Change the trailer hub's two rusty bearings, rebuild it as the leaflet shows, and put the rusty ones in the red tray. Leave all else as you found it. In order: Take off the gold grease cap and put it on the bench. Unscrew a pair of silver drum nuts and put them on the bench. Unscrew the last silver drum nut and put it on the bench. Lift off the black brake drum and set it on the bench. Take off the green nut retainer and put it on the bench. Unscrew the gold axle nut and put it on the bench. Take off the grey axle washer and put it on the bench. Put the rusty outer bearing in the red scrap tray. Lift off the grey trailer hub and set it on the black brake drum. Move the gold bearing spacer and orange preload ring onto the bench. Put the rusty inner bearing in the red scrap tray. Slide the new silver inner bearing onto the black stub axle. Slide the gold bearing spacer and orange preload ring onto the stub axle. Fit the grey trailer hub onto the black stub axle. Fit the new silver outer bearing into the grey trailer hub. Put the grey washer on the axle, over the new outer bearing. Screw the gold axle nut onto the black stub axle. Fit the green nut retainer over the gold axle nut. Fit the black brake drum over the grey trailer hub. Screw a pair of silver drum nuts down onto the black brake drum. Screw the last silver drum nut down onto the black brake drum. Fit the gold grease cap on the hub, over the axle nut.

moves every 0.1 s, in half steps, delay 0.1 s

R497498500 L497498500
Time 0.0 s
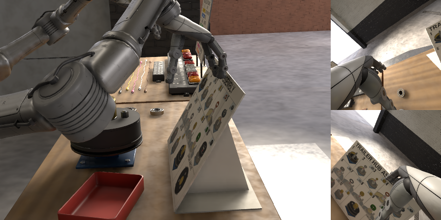C517 R515553486500600500596500529104t509490633i525612635m507613635r489613631e460544409 L478545609500600500404500471104t509510633i525388635m506387635r489387631e390538648

R497492500 L497492500
R497478500e502484504 L497480500e504484498
R497462500e503468503 L499464499e504468498
R497454500e503458503 L497454500e503458500
R497462500e501462501 L496460499e503462500
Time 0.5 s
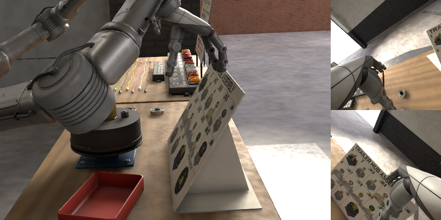C517 R515547486500600500596500529104t509490633i525612635m507613635r489613631e460540409 L478540609500600500404500471104t509510633i525388635m506387635r489387631e390534648

R499478499 L497476500e503478500
hold
hold
hold
hold
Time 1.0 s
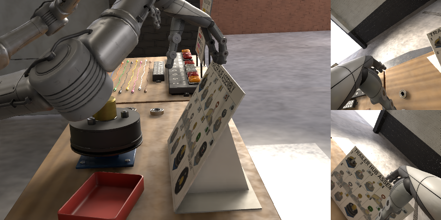C517 R515544486500600500596500529104t509490633i525612635m507613635r489613631e460535409 L478536609500600500404500471104t509510633i525388635m506387635r489387631e390529648

hold
R497496500 B497503495
B488511484
B477521468
B468531454
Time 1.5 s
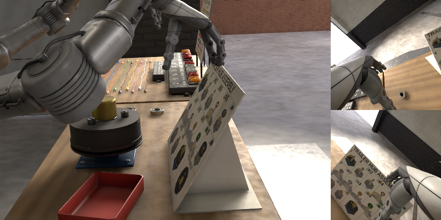C517 R512545482499600500597501526104t509490633i525612635m507613635r489613631e456535408 L479536606499600500403499474104t509510633i525388635m506387635r489387631e391529648

B461538444
B457542439
B458542439
B462538444
B468531454
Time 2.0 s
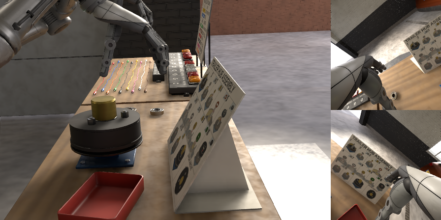C517 R478543463500600500600500506104t509490633i525612635m507613635r489613631e412535401 L470535592500600500400500494104t509510633i525388635m506387635r489387631e394529649

B478521468
B489510484
hold
hold
hold
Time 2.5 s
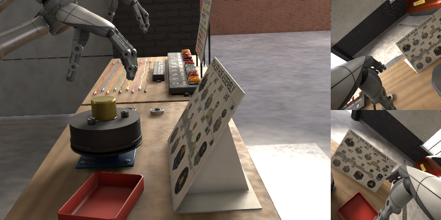C517 R465544458500600500600500498104t509490633i525612635m507613635r489613631e390535401 L468536586500600500400500502104t509510633i525388635m506387635r489387631e396529650

hold
hold
hold
hold
hold
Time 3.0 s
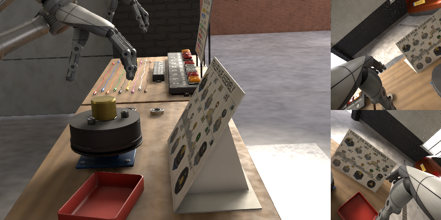C517 R465543458500600500600500499104t509490633i525612635m507613635r489613631e390535401 L467535586500600500400500501104t509510633i525388635m506387635r489387631e396529650

hold
hold
hold
R496502504503500500500
R495510511510500501500
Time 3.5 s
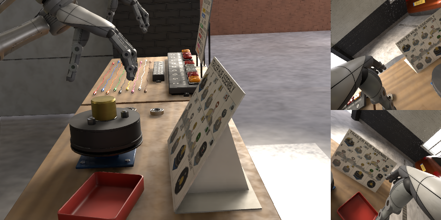C517 R465544458500600500600500499104t509490633i525612635m507613635r489613631e390535401 L467535586500600500400500501104t509510633i525388635m506387635r489387631e396529650

R491518519517500502500e493512490
R487526526526500505500e487514485
R481532534534500508500e485524481
R474536542544502512500e481530476
R469534547554504516500e472530471
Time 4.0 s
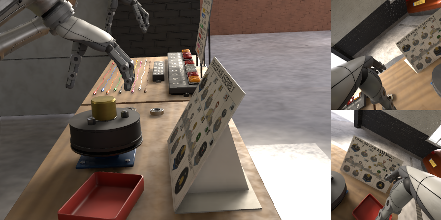C517 R462550465496598521600505499104t509490633i525612635m506613635r489613631e387538398 L467535586500600500400500502104t509510633i525388635m506387635r489387631e396529650

R462530552563510521500e467532468
R456522555571516526500e465540467
R456508555580522535500e461540466
R460480553592528540500e458534469
R474444550602534547500e460526473
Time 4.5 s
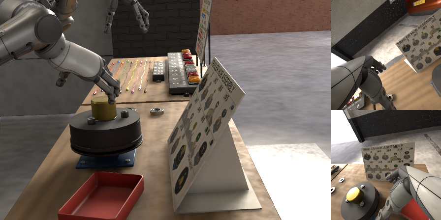C517 R452554481484566573596529496104t509490633i525612635m506613635r489613631e379545389 L467535586500600500400500501104t509510633i525388635m506387635r489387631e396529650

R491402544609540551500e467516480
R511364529615542554500e478508488
R524340506619542558500e484504491
R539338476623542565500e489500495
R552354445628542572500e490498496
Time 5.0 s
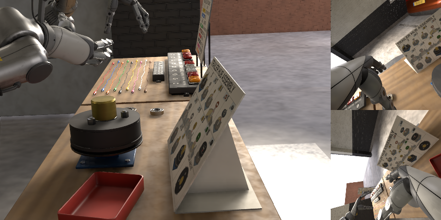C517 R455520489507473596573567514104t509490633i525612635m506613635r489613631e370548384 L467535586500600500400500501104t509510633i525388635m506387635r489387631e396529650

R564384418629540579500e493502496
R570418398631538583500
R567454392631534586500
R556482407631530586500e504488504
R541508434625526586500e516486509
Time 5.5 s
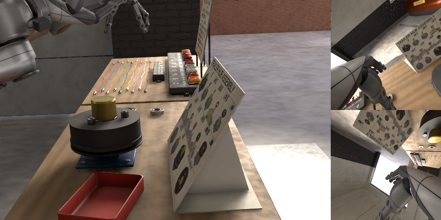C517 R474496463570431518537557574104t509490633i525612635m506613635r489613631e367545383 L467536586500600500400500501104t509510633i525388635m506387635r489387631e396529650

R522536465617522586500
R507560490606520586500
R497588503596520585500
R494610506586522587500e517478514
R490628504580524587500e516484512
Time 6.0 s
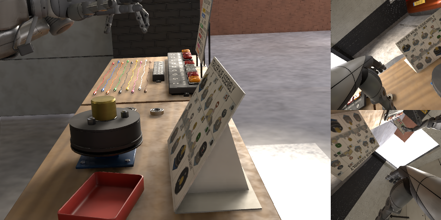C517 R479513454594509466534496594104t509490633i525612635m506613635r489613631e371540386 L467536586500600500400500501104t509510633i525388635m506387635r489387631e396529650

R485630505574526584500e517494511
R476628511567528580500e514498508
R468616514559528575500
R462600517551528568500
R458586518543528563500
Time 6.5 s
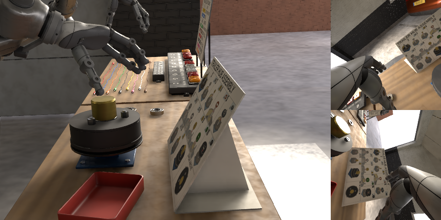C517 R473549456552582477566479572104t509490633i525612635m506613635r489613631e373538388 L467536586500600500400500501104t509510633i525388635m506387635r489387631e396529650

R458570518535526556500e513500507
R459556517528522549500e510496507
R464542515521518539500
R468530514515514531500
R476520511512510522500
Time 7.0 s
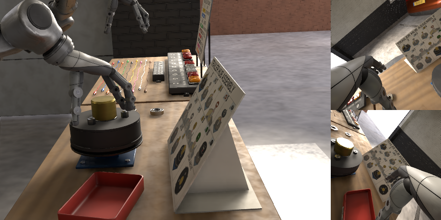C517 R462565461511599495584493554104t509490633i525612635m506613635r489613631e375539389 L467536586500600500400500501104t509510633i525388635m506387635r489387631e396529650

R486510506506506514500
R493502502
hold
R497498500500500500500
hold
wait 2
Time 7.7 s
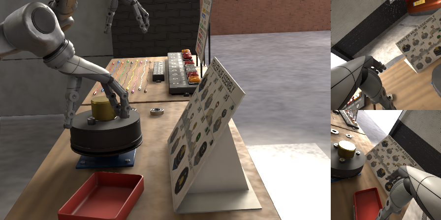C517 R459568462500600500587500549104t509490633i525612635m506613635r489613631e375539389 L467536586500600500400500501104t509510633i525388635m506387635r489387631e396529650

hold
R496496502
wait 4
Lr500505501
Lr499529498
Li501500500r499563474
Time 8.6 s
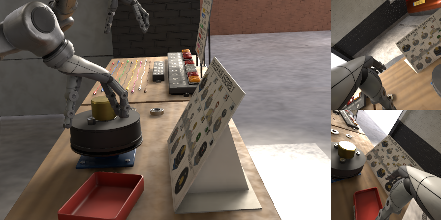C517 R458568463500600500587500549104t509490633i525612635m506613635r489613631e375539389 L467536586500600500400500501104t509510633i525388635m506387635r489390632e396529650

Lr501562447
Lr504535447
Lr503509468
Lr500502491
Lr500501495
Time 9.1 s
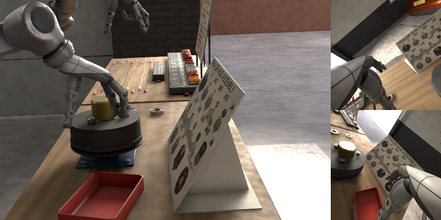C517 R458568463500600500587500549104t509490633i525612635m506613635r489613631e375539389 L467536586500600500400500501104t509510633i526388635m506387635r490456576e396529650

L496502493t501495501i500503501m500503500
L491514475500504500500t501493501i500506501m500505500
L486528448500510500500i500505500m500505500
L481540424500518500500t501496500i500503500m500505500
L476548406500524500500i500503500m500505500
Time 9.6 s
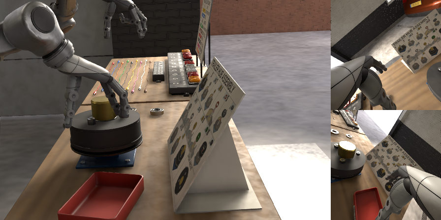C517 R458568463500600500587500549104t509490633i525612635m506613635r489613631e375539389 L466540579500600500400500506094t510503634i526394636m506392635r489457572e397530648

L475552399500530500500t500492501i500504501r500500499
L473554397499530499500t500501500i500499500m500501500
L473556397497530500500t500500499i500501499m500501500
L473556397499530501500t500487501i499506501m500508500r500499499e537528458
L475556399500530500500t500502499i500499499m500501500r500499500
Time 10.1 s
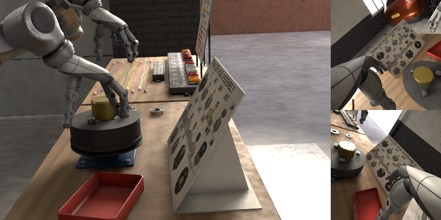C517 R458568463500600500587500549104t509490633i525612635m506613635r489613631e375539389 L460554553500600500405500531088t510500634i526396636m506397635r489457571e406537640

L475552404499528499500t500503500i500499500r500500501
L477546414497524500500
L481536430497518500500
L486526448i500501500
L489518468500504500500
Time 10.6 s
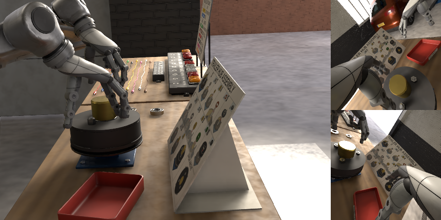C517 R458568462500600500587500549104t509490633i525612635m506613635r489613631e375538389 L454566530500600500413500550088t510501634i525396636m506397635r489457572e415543628

L493508487500502500500
hold
hold
hold
hold
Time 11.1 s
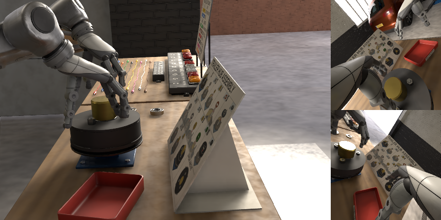C517 R458568462500600500587500549104t509490633i525612635m506613635r489613631e375538389 L454567527500600500414500551088t510501634i525397636m506397635r489457572e417545625

hold
hold
L497496503
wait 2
L497498503
hold
L497500503
L497512503
L497528503
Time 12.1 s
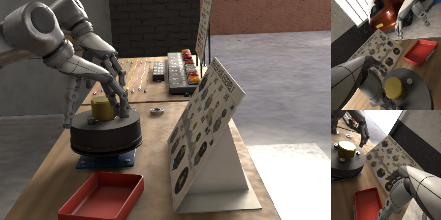C517 R458568462500600500587500549104t509490633i525612635m506613635r489613631e375538389 L453567528500600500414500551088t510501634i525397636m506397635r489457572e416545625

L497542503
L496546502m500501500
L497542500t501497500i500503500m500505500
L497534500t501494500i500507500m500508500
L497520503t502491500i500510500m500510500
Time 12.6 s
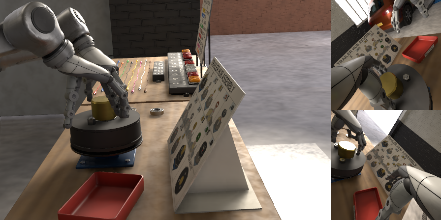C517 R458568462500600500587500549104t509490633i525612635m506613635r489613631e375538389 L453578528500600500414500551084t510500634i525399636m506400635r489457572e417551626

L497508503t502490500i500511500m500511500
L497500503t502490500i500511500m500511500
Lt502490500i500501500m501500500
Lt501496500i500498500
Lt500488499i500506499m500507498r500500499
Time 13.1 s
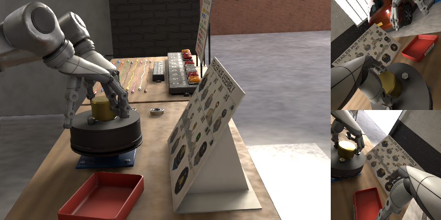C517 R458568462500600500587500549104t509490633i525612635m506613635r489613631e375538389 L453580528500600500414500551064t512488634i526408636m507408636r489457572e417553626

Lt502472495i499517498m499518496r500500497
Lt503458489i498526497m499526494
Lt503458489r500500497
Lt504456487i498526496m500526493r500500497
Lt504455487r500500497
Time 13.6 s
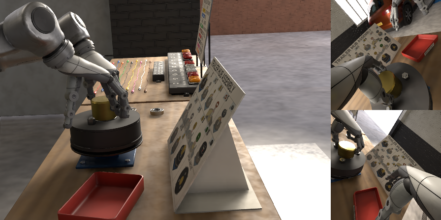C517 R458568462500600500587500549104t509490633i525612635m506613635r489613631e375538389 L453580528500600500414500551060t513486634i526409635m506410635r489457568e417553626

Ri499500500m500496500 Lt504456487r500500497
Ri497500500m499475496r499483501 Lt504456487r500499497
Ri494500500m499446477r499454491 Lt504456487r500499497
Ri493500499m500443458r500434460 Lt504456487r500499497
Rm501464454r501450443 Lt504456487r500499497
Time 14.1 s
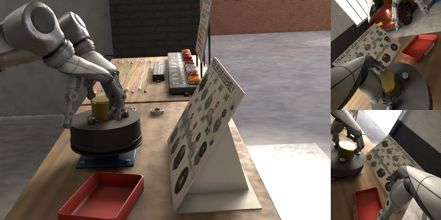C517 R458568462500600500587500549085t509490633i520612635m506571623r488580628e375538389 L453580528500600500414500551060t513486634i526409635m506410635r489456563e417553626

Rm501486471r502478452 Lt504456487
Rr501497477 Lt504456487r500499499
Rm500498493r500500493 Lt504456487r500498499
Rr500500498 Lt504456487m500526494
Rr500500499 Lt504456487i497526496
